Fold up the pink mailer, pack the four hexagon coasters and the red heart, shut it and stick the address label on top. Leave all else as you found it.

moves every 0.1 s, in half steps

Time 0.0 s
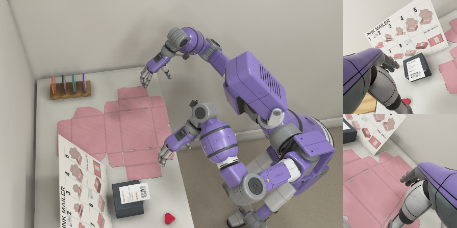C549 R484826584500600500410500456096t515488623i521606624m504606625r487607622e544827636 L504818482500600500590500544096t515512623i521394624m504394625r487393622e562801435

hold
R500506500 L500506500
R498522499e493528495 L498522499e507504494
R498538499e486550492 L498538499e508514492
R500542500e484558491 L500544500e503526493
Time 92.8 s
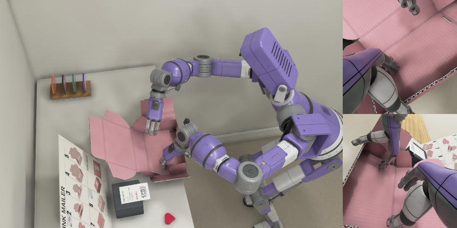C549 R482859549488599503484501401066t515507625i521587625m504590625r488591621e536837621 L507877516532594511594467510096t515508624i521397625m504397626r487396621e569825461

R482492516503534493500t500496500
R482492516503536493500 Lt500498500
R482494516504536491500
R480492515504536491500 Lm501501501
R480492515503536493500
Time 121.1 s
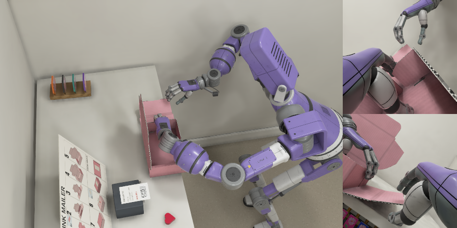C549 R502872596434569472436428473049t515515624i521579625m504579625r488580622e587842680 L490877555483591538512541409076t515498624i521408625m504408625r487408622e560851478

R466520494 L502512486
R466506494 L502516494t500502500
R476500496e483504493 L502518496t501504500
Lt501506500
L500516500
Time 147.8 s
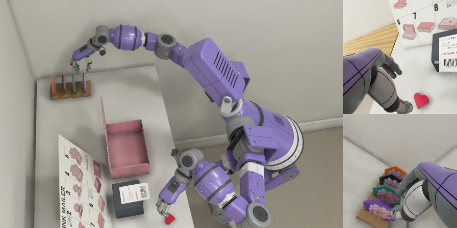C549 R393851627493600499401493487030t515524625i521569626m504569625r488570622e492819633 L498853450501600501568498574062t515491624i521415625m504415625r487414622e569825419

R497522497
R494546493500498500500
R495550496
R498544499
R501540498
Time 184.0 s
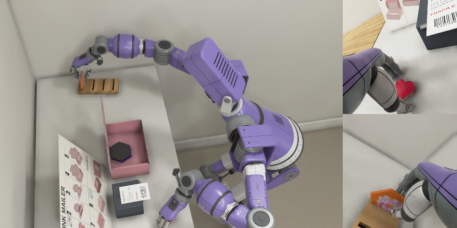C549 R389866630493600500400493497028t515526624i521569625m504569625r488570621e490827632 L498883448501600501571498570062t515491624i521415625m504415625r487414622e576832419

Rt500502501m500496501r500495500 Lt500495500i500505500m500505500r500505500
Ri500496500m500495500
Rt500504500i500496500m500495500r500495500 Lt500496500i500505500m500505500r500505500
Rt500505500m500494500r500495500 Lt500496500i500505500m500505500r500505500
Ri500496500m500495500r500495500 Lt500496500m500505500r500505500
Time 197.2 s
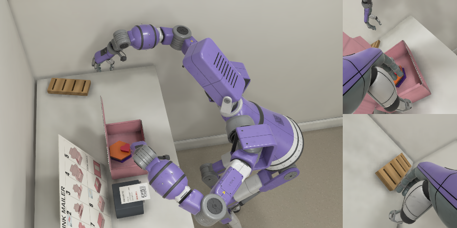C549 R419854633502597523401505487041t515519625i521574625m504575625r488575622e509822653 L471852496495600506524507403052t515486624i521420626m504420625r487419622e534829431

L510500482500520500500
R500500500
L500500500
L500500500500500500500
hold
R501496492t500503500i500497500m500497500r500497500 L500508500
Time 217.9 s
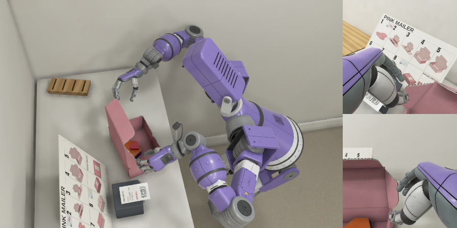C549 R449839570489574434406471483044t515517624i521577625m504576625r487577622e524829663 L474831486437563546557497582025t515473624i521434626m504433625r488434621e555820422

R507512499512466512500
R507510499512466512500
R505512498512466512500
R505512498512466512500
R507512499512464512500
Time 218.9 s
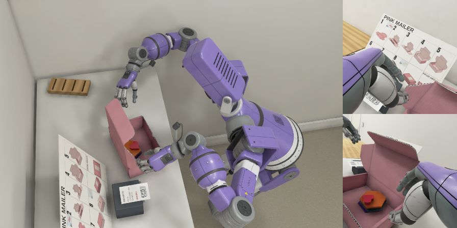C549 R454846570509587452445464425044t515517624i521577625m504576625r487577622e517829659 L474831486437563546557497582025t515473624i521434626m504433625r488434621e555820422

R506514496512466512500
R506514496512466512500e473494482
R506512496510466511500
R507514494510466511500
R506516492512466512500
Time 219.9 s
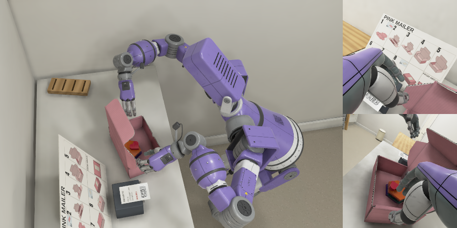C549 R457855567510598480511479403044t515517624i521577625m504576625r487577622e501829646 L474831486437563546557497582025t515473624i521434626m504433625r488434621e555820422

R505518489510468511500e475488472
R505522489512466512500
R507528490512466512500
R506540492509472508500
R502550494508478508500
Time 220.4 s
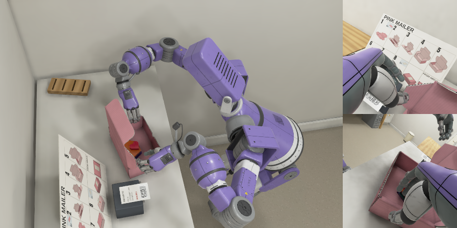C549 R458864565504600492540491409044t515517624i521577625m504576625r487577622e495829639 L474831486437563546557497582025t515473624i521434626m504433625r488434621e555820422

R501554498
R501550498
R500530500500500500500
R502512501
hold
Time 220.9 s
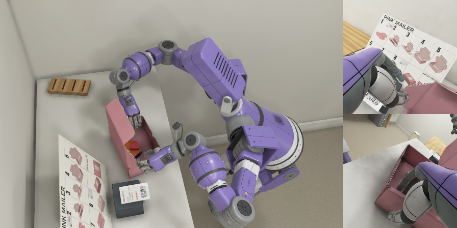C549 R458872565503600494543493410044t515517624i521577625m504576625r487577622e495833639 L474831486437563546557497582025t515473624i521434626m504433625r488434621e555820422

R500500500
Rt500504500i500498500m500497500r500497500 Lt500503500i500497500m500497500r499497500
Rt500506500i500496500m500495500r500495500
Rm500495500r500495500
Rt500505500i500496500m500495500r500495500 Lr500499500
Rt500504500i500496500m500495500r500495500
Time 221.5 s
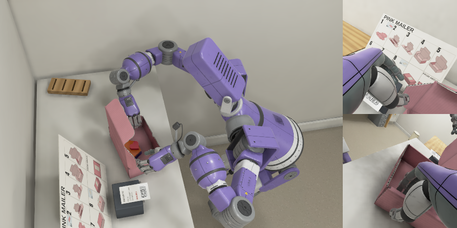C549 R458872565503600494543493410033t515524624i521572625m504570625r488571622e495833639 L474831486437563546557497582030t515476624i521431626m504430625r487431621e555820422

Rt500504500m500495500r500495500
Rt500504500i500496500m500495500r500495500
Rt500504500i500496500m500495500r500495500
Rt500504500m500495500r500495500
Rt500504500i500496500m500495500r500495500
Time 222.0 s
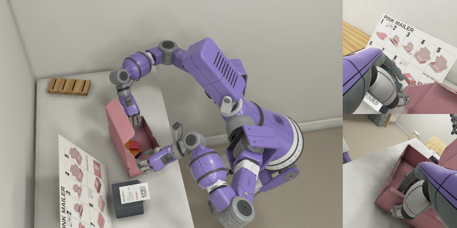C549 R458872565503600494543493410020t515529624i521566625m504563625r488563622e495833639 L474831486437563546557497582030t515476624i521431626m504430625r487431621e555820422

Rt500504500i500496500m500495500r500495500
Rt500504500m500495500r500495500
Rt499504500i500496500m500494500r500495500
Rt499504500i500496500m500494500r500495500
Rt500505500m500499500r500495500
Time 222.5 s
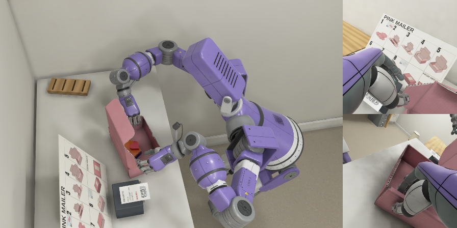C549 R458872564503600494543493410010t515534625i521561625m504556626r487556622e495833639 L474831486437563546557497582030t515476624i521431626m504430625r487431621e555820422

Rt500500499i500496500r500500499
Rt500500499i500496500
Ri500496500
Ri500496500
Rt500501500i499500500m500498499
Rt501514496i499493497m501495497r500499500
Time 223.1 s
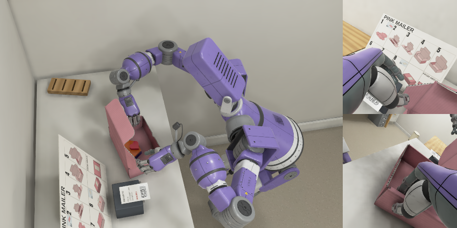C549 R458872564503600494543493410009t515533624i521556626m504557626r487557621e495833639 L474831486437563546557497582030t515476624i521431626m504430625r487431621e555820422

R498500499500502500500t503526490i499487494m501491496r501497499
R496500498500508500500t504533484i499482491m501489495r501496499 L496500498500502500500
R494498498500514500500r501495498 L479500493500510500500
R493498497500518500500i499483492m500489495 L460498487500518500500
R493500497500520500500e507492509 L452498486500524500500
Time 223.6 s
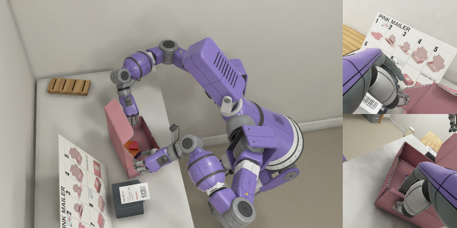C549 R457872564503600494535493406004t514537624i519555624m504556625r488558622e495833640 L469831485441563550562497578030t515476624i521431626m504430625r487431621e556821422

R492500499500518500500 L450498485500524500500
R494498499500514500500 L450498485502524501500
R496500500500510500500 L452498486501524503500
R498500499500506500500 L452498486499522502500
L454498486500520500500e482498505
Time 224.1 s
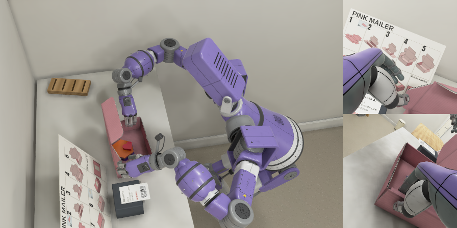C549 R456872564502600494524493403004t514537623i519555624m503556625r488557621e497832641 L456831481453563562579497562030t515476624i521431626m504430625r487431621e554824422

L471498492502514501500e492494503
Le500498500
hold
hold
L507514514499494502500
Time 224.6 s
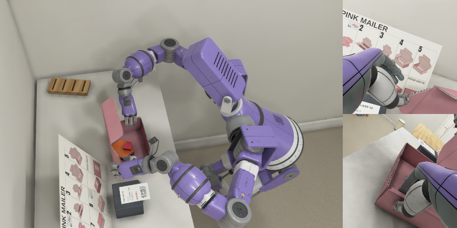C549 R456872564502600494524493403004t514537623i519555624m503556625r488557621e497832641 L452830481457562565582497557030t515476624i521431626m504430625r487431621e553823422

L510528526499488502500
L497532532
L484532532
L478532532
L478530530
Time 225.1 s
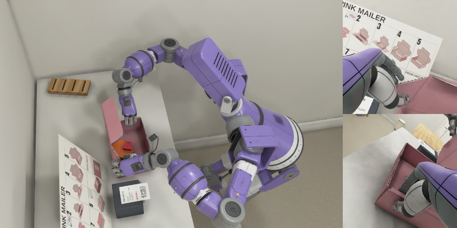C549 R456872564502600494524493403004t514537623i519555624m503556625r488557621e497832641 L450838489453562563579498561030t515476624i521431626m504430625r487431621e547825424

L486518518
hold
hold
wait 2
Lt500498501i500504500m500503500r500502500
Lt500496501i500506500m500505500r500505500
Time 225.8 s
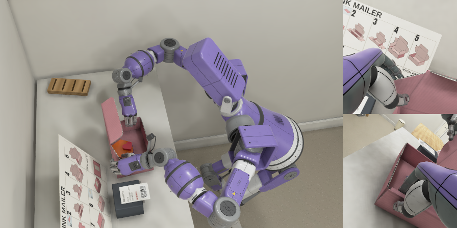C549 R456872564502600494524493403004t514537623i519555624m503556625r488557621e497832641 L449841491453562563579498561030t515476624i521431626m504431625r487431621e545826425

Lt500496500i500506500
Lt500494500i500506500m500505500r500505500
Lt500494500i500506500m500505500r500505500
Li500506500m500505500r500505500
Lt500495500i500506500m500505500r500505500
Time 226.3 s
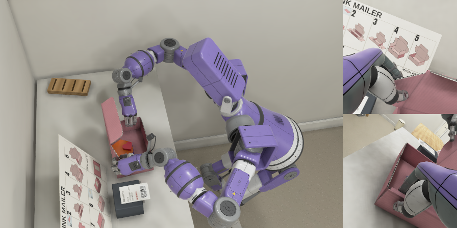C549 R456872564502600494524493403004t514537623i519555624m503556625r488557621e497832641 L449841491453562563579498561013t515468625i521441626m504439625r487439621e545826425

Lt500495500i500506500m500505500r500505500
Lt500494500i500507500m500505500r500505500
Lt500495500m500505500r500505500
Lt500494500i500501499m500505500r500505500
Lt500498499i500503499m500501500r500506500
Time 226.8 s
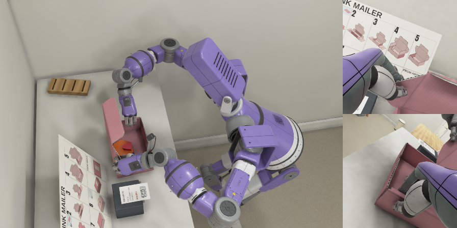C549 R456872564502600494524493403004t514537623i519555624m503556625r488557621e497832641 L449841491453562563579498561001t515462625i521447626m504446626r487446622e545826425

Lt501485494i499511496m500503498r500507500
Lt503472487i499517493m500506496r501504498
L500500500500498500500t505463480i498521490m501508495r501505498
L503500503500490500500t505464481r501506497
L507500505500482500500t506463481m501506497r501504498
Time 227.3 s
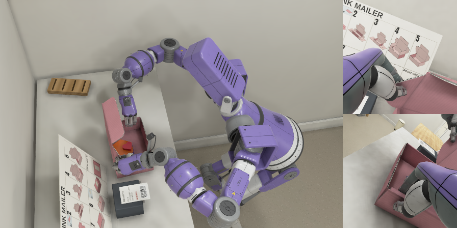C549 R456872564502600493524493403004t514537623i519555624m503556625r488557621e497832641 L449841491451562561577498563000t515461624i520450626m505449624r487449622e544826425

L508500506500480500500i499521490r501505498
L508498506500480500500t504464481e484490506
L506498507500480500500e480486511
L506500507500480500500
Rt506531485i501484493r500494497 L508500508498480499500
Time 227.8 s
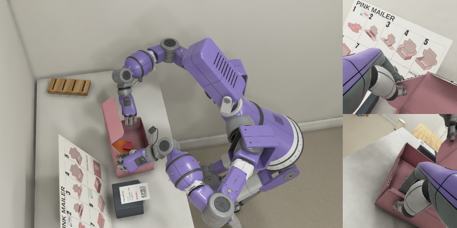C549 R456872564502600494524493403004t514537623i519555624m503556625r488557621e497832641 L450841492440562551564498577000t515461624i521449626m505449624r487449622e539823428

L507498509498480499500
L505500509500480500500
L505500509500480500500r501506497
L507500509501480498500
L504500511501480498500
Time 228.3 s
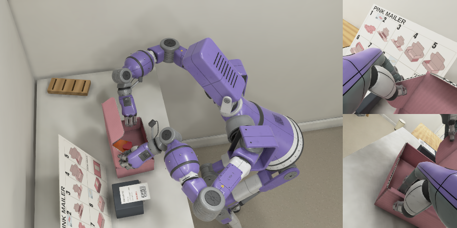C549 R456872564502600494524493403004t514537624i520555624m503556625r487557621e497832641 L452841494432563538548499588000t515461624i521449626m505448624r487449622e531821433

Ri500485494r500495498 L504498511500480500500
L504498511500478500500e467486527
L504500511500478500500e468482530
L502500510500482500500
L502500505500488500500
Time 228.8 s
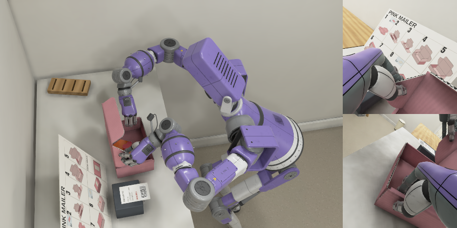C549 R456872564502600494524493403004t514537624i521555625m503556625r486557621e497832641 L453841496426563524531499595000t515461624i521449626m505448624r487449622e523818440

Lr502507497
hold
hold
L507500509499500502500t502481493i499511496m500503499r501504498
L513502516498500504500t499500500i500501500m500501500r499500500
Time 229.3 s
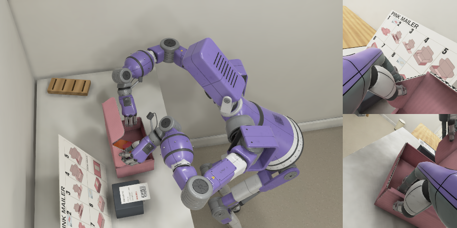C549 R456872564502600494524493403004t515536624i521555625m503556625r486557621e497832641 L453841496425562523529500596000t515461624i521449626m505448624r487449622e522818441

L512502523t500501500i500499500m500499500r499499500
L510502526t500501500i499499500m500498500r499498500
L509502530t500501499i500495501m500498499r500497500
L505502533500500500500t500502499i500497500m500497499r500497500
L500502530t500508500i500488499m500491501r501489500
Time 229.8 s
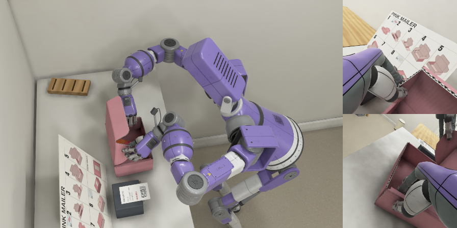C549 R456872564502600494524493403004t515536624i521555625m503555625r486556621e497832641 L456841503424561522528501596004t516464624i521444627m505446624r487446622e517818446

L497502527t499513500i500485497m500488502
L497502523t499510500i499491495r501492499e488490519
L497500516t500503499i500490495m499495500r500494499e492490514
L498500510t500499500
L499500502t500498500i500497499
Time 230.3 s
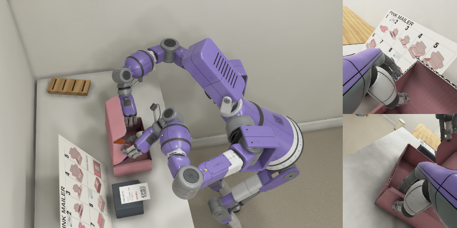C549 R456872564502600494524493403004t515536624i521555625m503555625r486556621e497832641 L455841508424561522528501596031t515474624i521425623m504431626r487434621e514816450

L503500488i500503502
L507500479i500508503
L505500474i500508502m500504499
L501500472i500507501
L497500477i500505500m500503499
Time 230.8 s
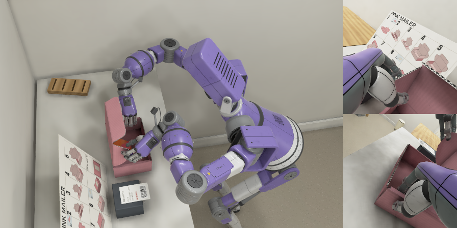C549 R456872564502600494524493403004t515536624i521555625m503555625r486556621e497832641 L456841502424561522528501596026t515473624i521432625m504433625r487433621e518818445

Rt503531485i499486494r501495498 L494498478500502500500i500504500
L505488469500514500500i500502500m501502499
L521476461500524500500e573496438
L543462462500518500500i500499500m500499500
L554454471m500499501
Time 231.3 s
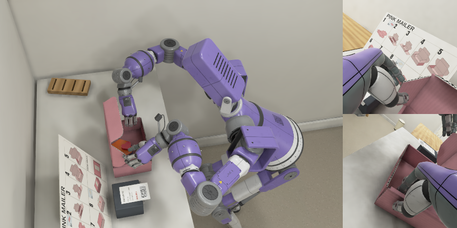C549 R456872564502600494524493403004t515537624i521555625m503555625r487556621e497832641 L460836494427562531540501592023t515473624i521435625m504435624r487433621e531817434

L537470485m500498501
L511490496
hold
hold
Rt502524490i499489495m501492496r501496498 Lt500503500i500497500m500497500r500497500
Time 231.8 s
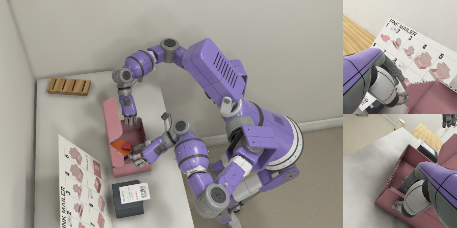C549 R456872564502600494524493403004t515537624i522555625m503555625r487556621e497832641 L464832492428562531540501592024t515473624i521434625m504433625r487433621e535816432

Rt501508498i500496499m501497499r500499499 Lt500508500i500491500m500491500r500492500
Rt500499500i500501500m500501500r500501500 Lt500514500i500486500m500486500r500488500
Rt500499500i500501500m500501500r500501500 Lt500517500i500483500m500483500r500486501
Rt500499500i500502500m499502500r500502500 Lt500518500i500482500m500483500r500484501
Rt500498500i500502500m500502500r500503500 Lt500513500i500487500m500487500r500486500
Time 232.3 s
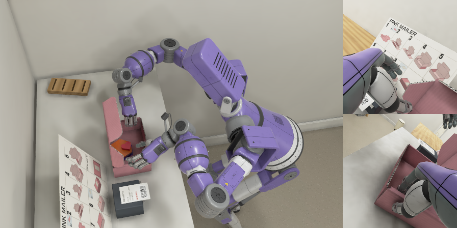C549 R456872564502600494524493403009t515534624i522558625m503558626r487558621e497832641 L464832492428562531540501592066t515493624i521412626m504412625r487414622e535816432

Rt500495500i500506500m500507500r500506500 Lm500493500
Rt500489500i500511500m501512500r500510500
Rt500485500i499516500m501516499r501514501
Rt500483500i499518500m501517499r501517501
Rt500482500i499518500m500516500r501514501
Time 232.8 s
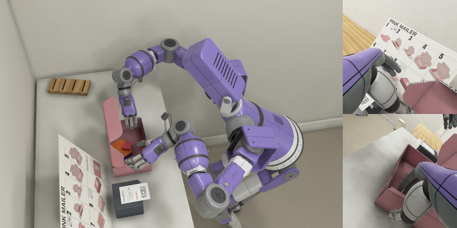C549 R456872564502600494524493403045t515517624i521576625m504577625r487576622e497832642 L464832492428562531540501592076t515498624i521408626m504408625r487407622e535816432

Rt500482500i500518500m500517500r500518500
Ri500513500m500513500r500515500
hold
hold
hold
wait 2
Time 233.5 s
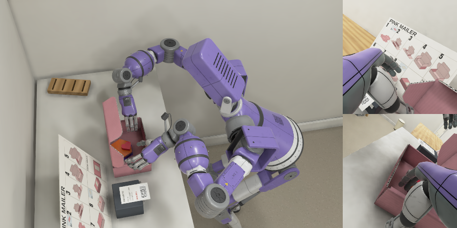C549 R456872564502600494524493403076t515501624i521592626m504592625r487593622e497832642 L464832492428562531540501592076t515498624i521408626m504408625r487407622e535816432

R500494500
R499466502500502500500
R499438508 L497500497500502500500
R494434528500508500500e510472511 L478500475493514495500
R490442548501514498500e521472522 L456500455486526492500
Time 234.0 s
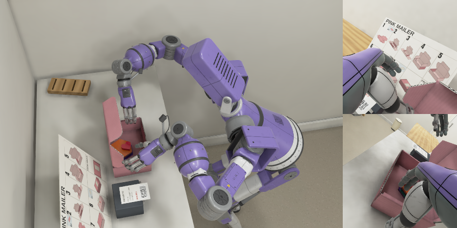C549 R455860568502600493519493402076t515501624i521592626m504592625r487593622e498828642 L461832489432565534546503589076t515498624i521408626m504408625r487407622e537817431

R490450559502518496500 L450500450484530491500
R487458564503520497500 L455500459484530491500
R484460567503522497500 L461502470482532490500
R484460563503522497500 L466502479482532492500
R475462548503524497500 L468502484483532493500
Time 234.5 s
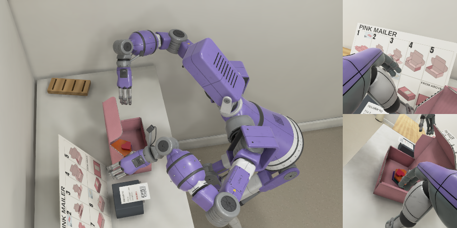C549 R451848585503600495499495400076t515501624i521592626m504592625r487593622e504825649 L450833480449576540571510570076t515498624i521408626m504408625r487407622e544820426

R467468527504524495500 L472502490483530493500e499492502
R458474510504526495500 L475502493484530491500
R455478502503528497500 L477502497484530491500
R455478498503528497500 L478504499484532491500
R454476495503526497500 L481504503482532490500
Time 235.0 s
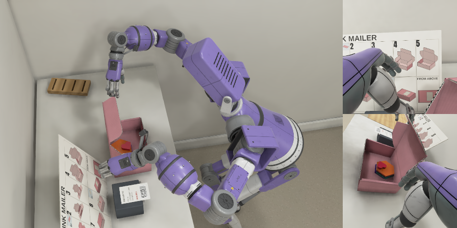C549 R440841588507600497474499404076t515501624i521592626m504592625r487593622e501820645 L444834479468586540589512544076t515498624i521408626m504408625r487407622e541819428

R455480489503526497500e483476473 L482506505482530490500
R458484482503528497500 L483506508483530493500
R460488472503528497500 L486504511483530493500
R463494460503528497500 L488504512482532490500
R465498454503528497500 L490506513482530490500
